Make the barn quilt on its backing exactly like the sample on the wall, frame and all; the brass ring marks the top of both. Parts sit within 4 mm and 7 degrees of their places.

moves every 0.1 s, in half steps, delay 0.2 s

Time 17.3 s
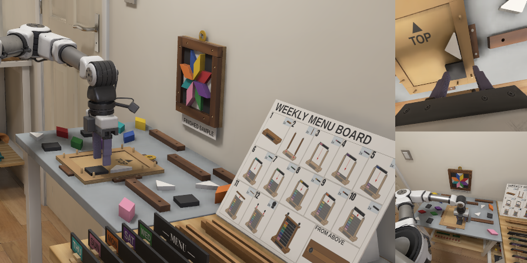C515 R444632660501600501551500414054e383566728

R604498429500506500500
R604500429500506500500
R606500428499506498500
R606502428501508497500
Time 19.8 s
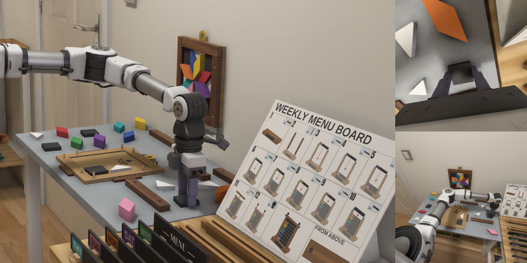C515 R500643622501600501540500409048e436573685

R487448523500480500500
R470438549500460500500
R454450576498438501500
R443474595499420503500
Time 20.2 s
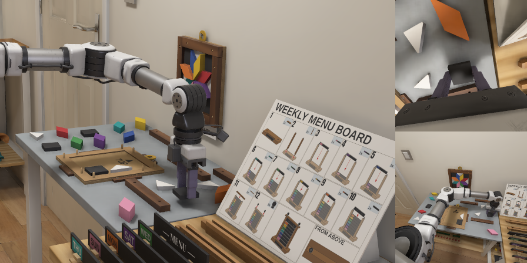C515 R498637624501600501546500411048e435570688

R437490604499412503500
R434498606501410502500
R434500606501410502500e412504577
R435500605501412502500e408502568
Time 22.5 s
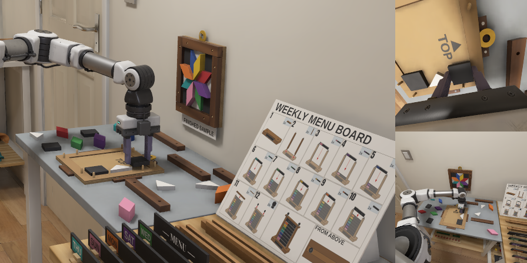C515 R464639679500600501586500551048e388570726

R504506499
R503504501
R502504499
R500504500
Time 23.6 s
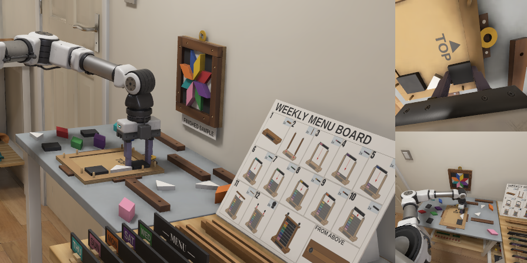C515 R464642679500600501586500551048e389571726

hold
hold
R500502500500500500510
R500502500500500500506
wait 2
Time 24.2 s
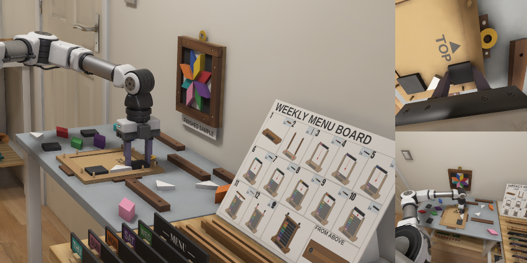C515 R464642680500600501586499551048e388571726

R500496500
R500480500
R488460508
R459444525500502500500
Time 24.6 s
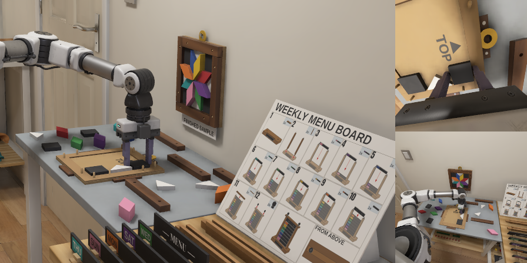C515 R464641680500600501586499551054e388571726

R427446541500504500508
R404468554500504500500
R390488563500504500500
R384498564499506503500e357496508
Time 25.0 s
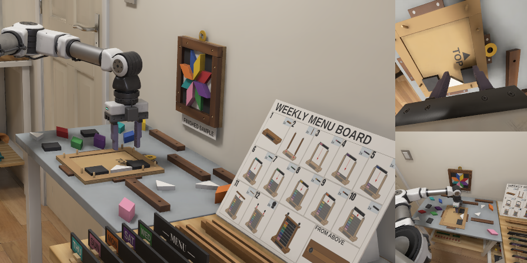C515 R453630686500600501587499550054e378565730

R384500564499506503500e358500496
R384500564500504500500e355498481
R384502567500504500500
R385504566499506503500
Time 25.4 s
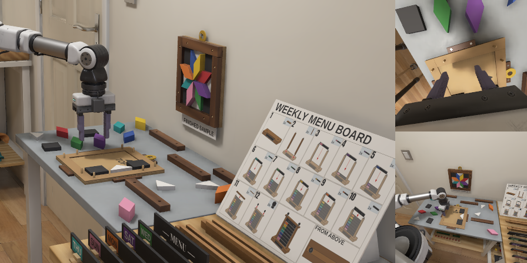C515 R428629700500600501589499546062e347563731

R392506562499506503500
R407516552500504500500
R430524539500502500500
R461526521
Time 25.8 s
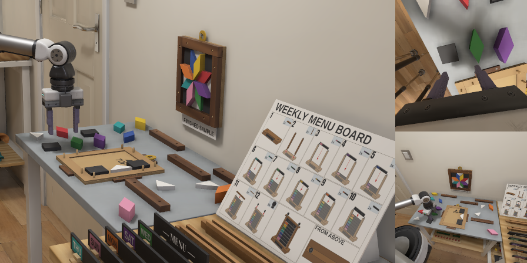C515 R403631714500600501590500543062e317562722

R485522510
R495512503
R498502501
hold
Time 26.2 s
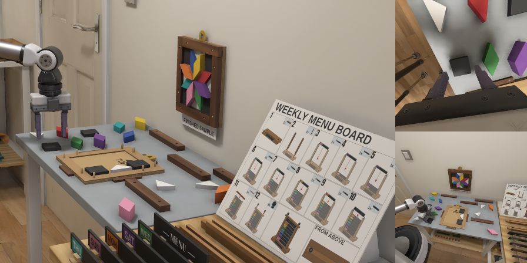C515 R396636718500600501591500542062e307563716

hold
R499522503
R499540503500502500500
R498538501
R500524500500500500479
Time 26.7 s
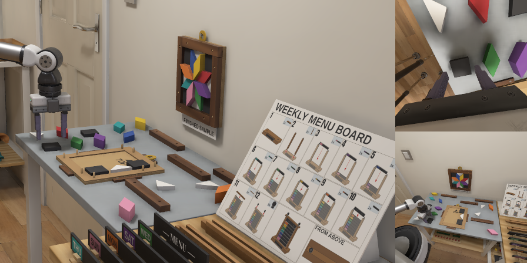C515 R395637718500600501591500542062e307564716

R500512500e500512500
hold
hold
hold
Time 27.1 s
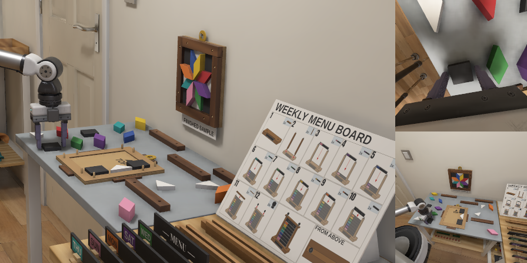C515 R395643718500600501591500542062e307568716

hold
R500498500
R500484500
R502468496
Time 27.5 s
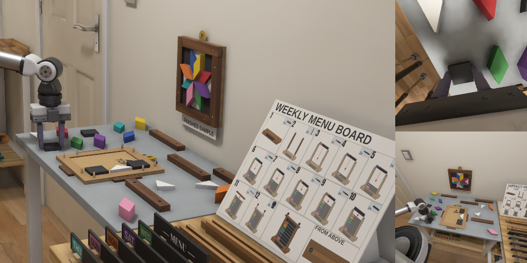C515 R395643718500600501591500542048e307568716

R519448478500498500500
R541438456500496500500
R564452434501494502500e568486541
R579476419501490502500
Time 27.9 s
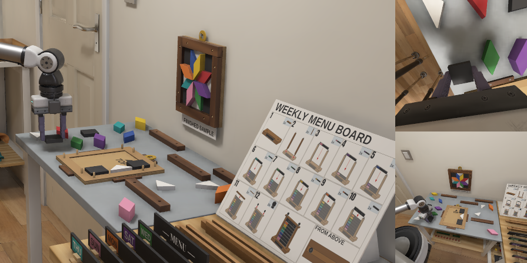C515 R397636716500600501591500543048e308564717

R584498413500490500500
R581510415499490498500
R561526433
R541540456500496500500
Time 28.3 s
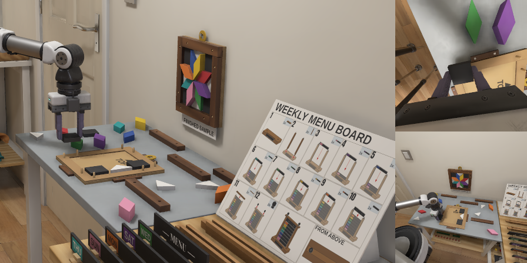C515 R415630698499600502587500549048e328562727

R520540480
R507530493
R500514500
R500504500
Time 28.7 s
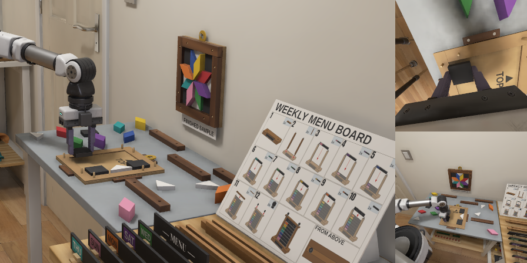C515 R423638690499600502586500551048e345567731

hold
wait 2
R498500501
R498502501
R500506500
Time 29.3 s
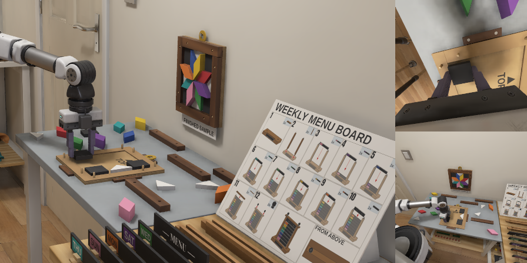C515 R423639690499600502586500551048e345568731

R500510500
R498508501
R497506502
R497504499
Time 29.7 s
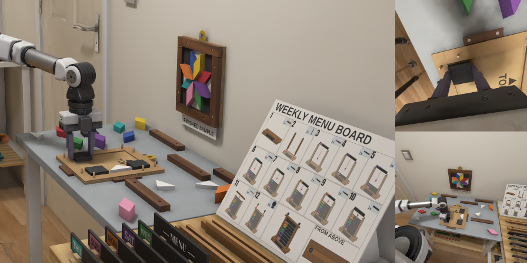C515 R423641690499600502586500551048e345568731

R499504498
R500504500
hold
hold
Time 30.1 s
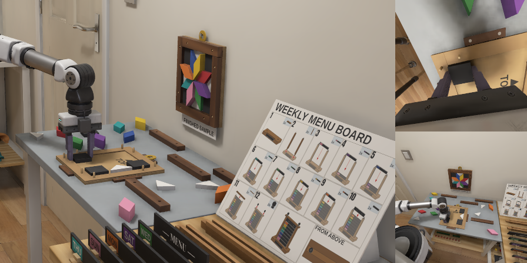C515 R422642690500600502586500551048e344569731

hold
R500502500500500500510
R500502500500500500506
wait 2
R500498500e496506501
R500486500
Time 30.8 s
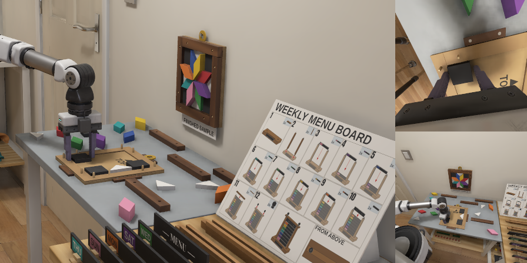C515 R422642690500600501586500551058e344569731

R500472507
R498454530
R495444558500502500508
R493460591500504500500
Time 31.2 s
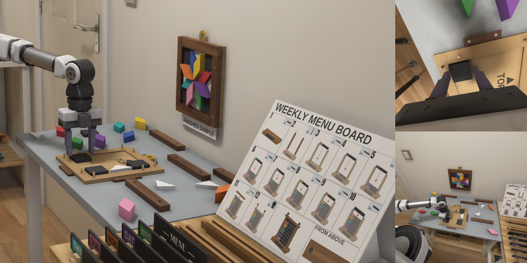C515 R422638690500600501586500551054e343568731

R493480613500506500500
R491494621500506500500e462502489
R491498624500506500500
R491502624
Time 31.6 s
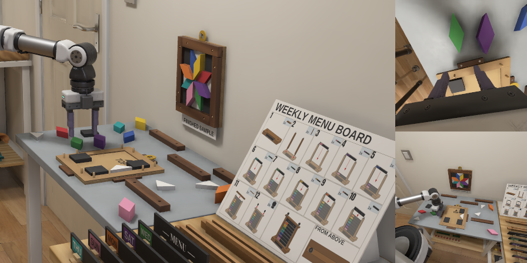C515 R421630712500600501588500548062e334562729

R492502623500504500500
R493504620500506500500
R492506615502506499500
R493516598502504499500
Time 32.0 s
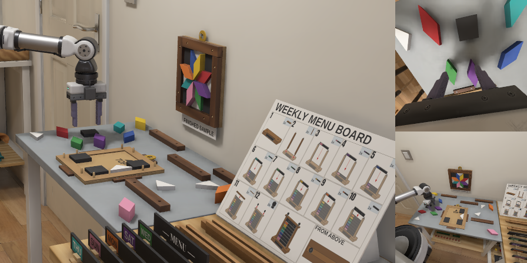C515 R419630739500600500589500545062e330563727

R495522575
R498526544503502501500
R499524520
R502514506
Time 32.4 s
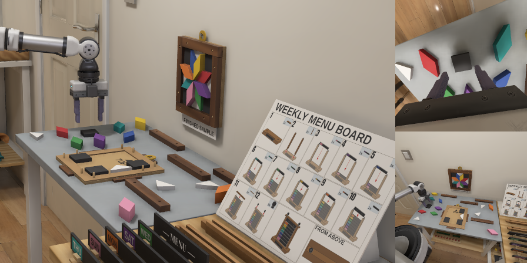C515 R417633758500600500590500543062e332565728

hold
hold
hold
R500520500
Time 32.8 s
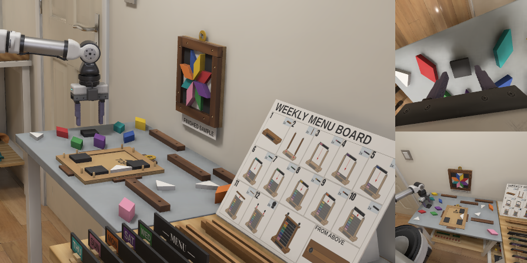C515 R417636759500600501591500542062e333566728

R501538497500502500500e503526501
R501538497
R500524500500500500479
R500510500
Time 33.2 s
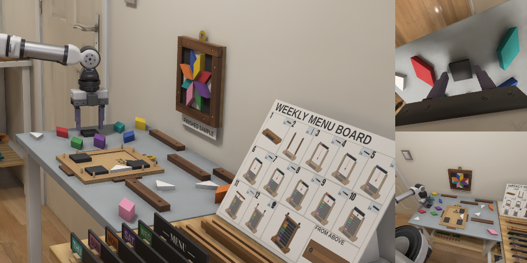C515 R417641759500600501591500541062e333569728

hold
hold
hold
hold
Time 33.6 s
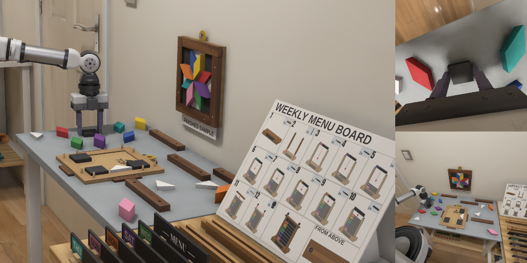C515 R417643759500600501591500542054e333571728

R500498500
R501486502
R503470498500502500500
R512450478500516500500
R525438455500534500500
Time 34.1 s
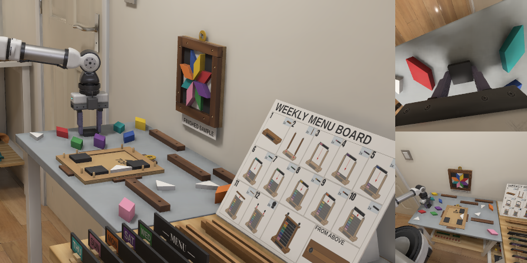C515 R417643759500600501591500542048e333570728

R541450428500556500500
R554472407498572501500
R558490399498578501500
R560496395500580500500
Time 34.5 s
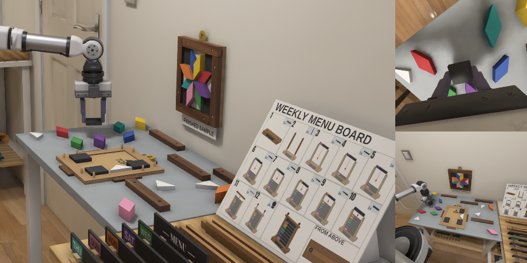C515 R421632752500600501597499524048e335564729

R560500395500580500500
R559500397500578500500e563512509
R558506399497578499500e567516506
R555514406499572498500
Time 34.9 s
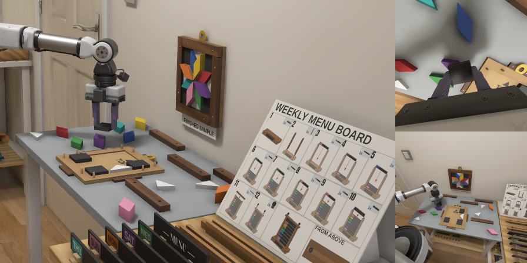C515 R434629730500600501594500465048e346562731

R541530428500554500500
R527540454500536500500
R512538478
R503528493499504498500
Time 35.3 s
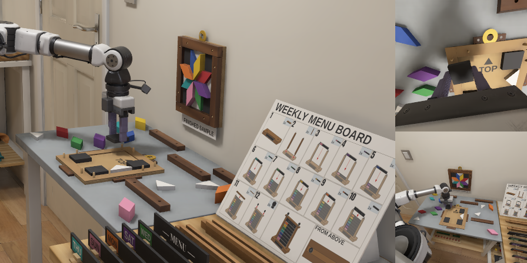C515 R447633708500600501558500419048e361565732

R500514500
hold
hold
hold
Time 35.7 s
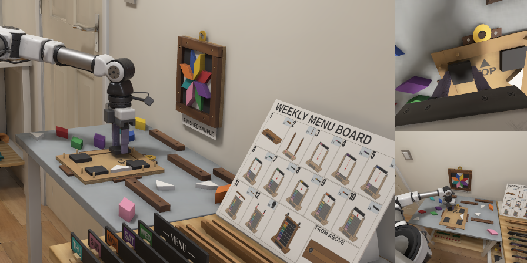C515 R449639705501600500551500414048e363569732

hold
R501502502
R501504502
R500508500
R498510501
R499508503
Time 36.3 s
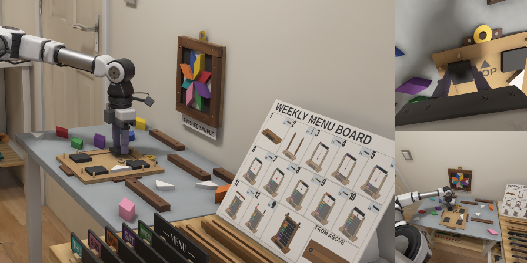C515 R449640705501600500552500414048e363569732

R502504503
R501504502
R500504500
hold
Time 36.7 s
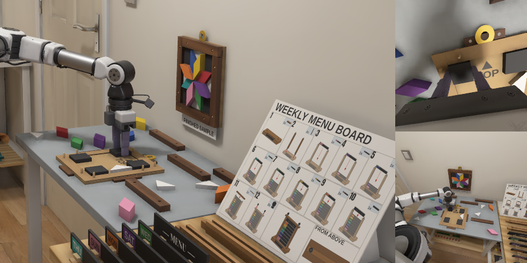C515 R449641705501600500552500414048e363570732

hold
R500502500500502500510
R500502500500502500506
hold
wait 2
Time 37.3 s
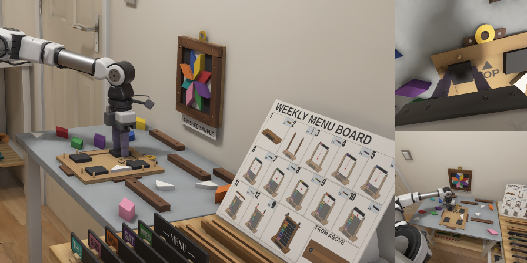C515 R449642705501600500551500414048e363570732

hold
R500492500
R500476500
R509458485500484500500
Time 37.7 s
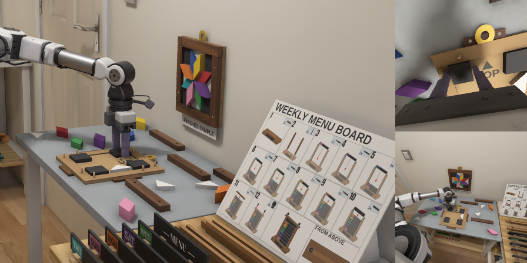C515 R449641705501600500551500414054e363570732

R525446455500458500500
R540452426500434500492
R549474408500416500500
R554490400498406501500
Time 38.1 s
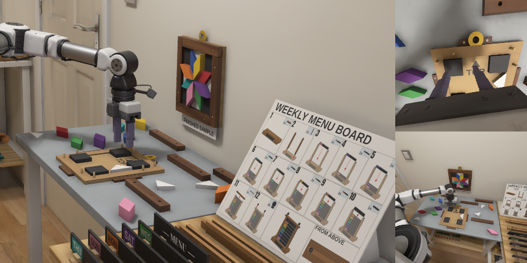C515 R453632699501600501568500427054e367566731

R557498398498404501500e599510473
R557500398500406500500
R555500399500404500500
R555500399500404500500
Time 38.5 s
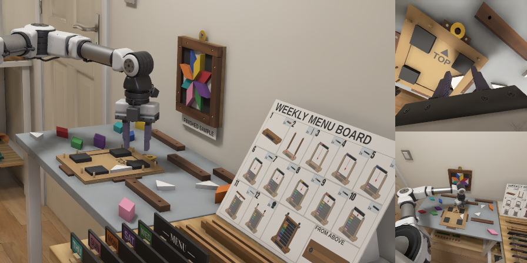C515 R463630680500600501598500479046e387565727

R555504399499406498500e592518444
R551510406499414498500
R542518422500426500500
R530524444502446499500
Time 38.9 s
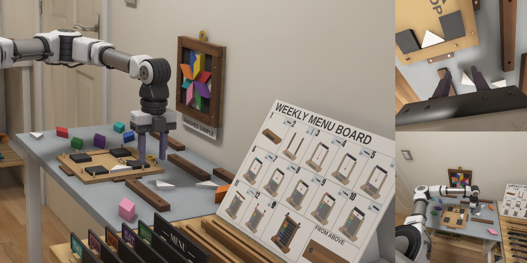C515 R475630657499600501588500548046e408567716

R516524470501470497500
R507518488499488498500
hold
hold
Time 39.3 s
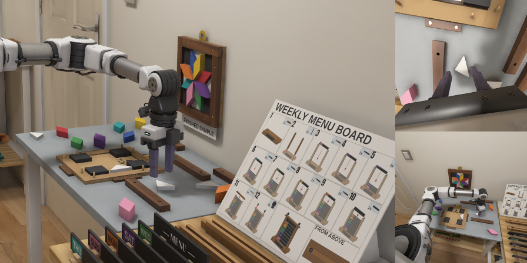C515 R482635645499600501561499579046e419570708

R500500500500500500500
hold
R500512500
R500532500
R500538500
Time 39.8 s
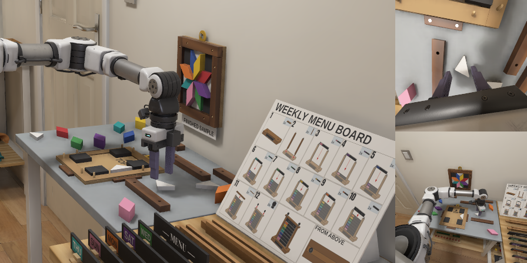C515 R483636644499600501559500580046e419571707

R500530500
R500518500500500500480
hold
hold
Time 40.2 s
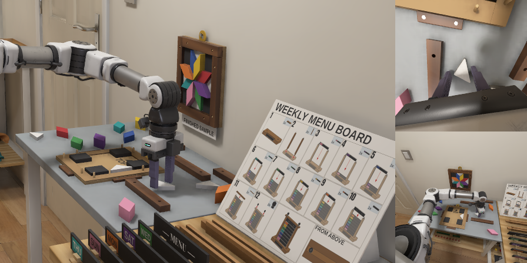C515 R483642644499600501560500580046e419574707

hold
hold
hold
hold
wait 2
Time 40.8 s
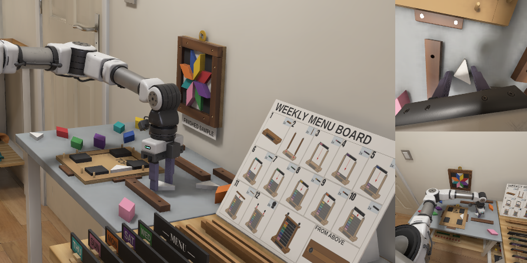C515 R483643644499600501560500580044e419574707

hold
R500492500500500500493
R500476500
R493456514500502500500
R480438539500508500500
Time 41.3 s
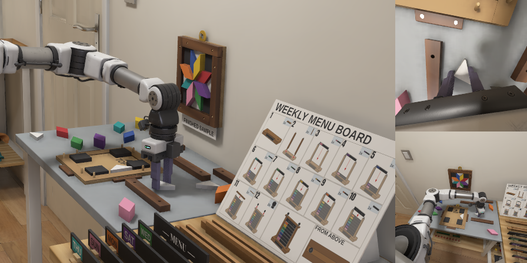C515 R483643644499600501560500580033e419574707

R465442571500516500500
R453466596500522500500
R445486608500526500500e407492562
R442496612501526502500e399500554
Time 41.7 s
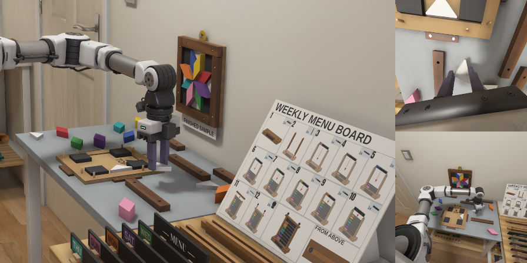C515 R478631653500600501565499576033e412568713

R444500611501526502500
R446506610501526502500
R453522596501522502500
R465536571500516500500
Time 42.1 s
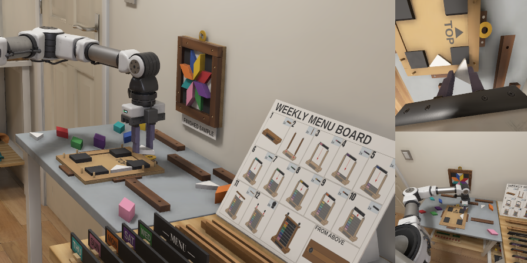C515 R466629677500600501578499562033e391566725

R479542540500510500500
R491536515
R498524504
hold
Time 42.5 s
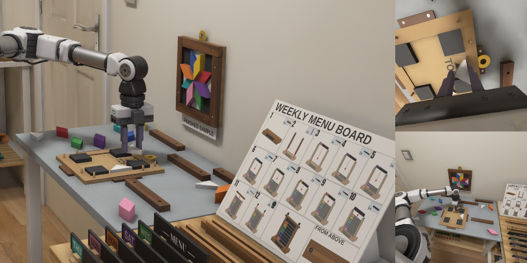C515 R458636693500600501586500552033e377569730

hold
hold
hold
R501502502
